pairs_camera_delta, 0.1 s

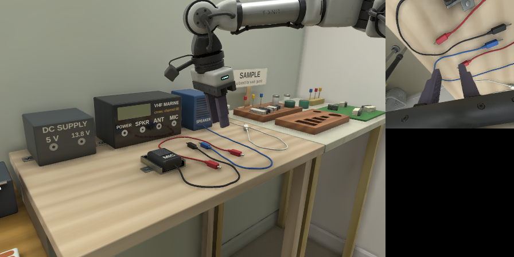R 62 -21 633, 21 90 39, -43 -27 86, 31. Camera 277, 3 -96 -29

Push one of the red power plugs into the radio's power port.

position x=+15 y=+7 z=+27 rotation rx=-0.3 ry=+21.6 rz=+4.7
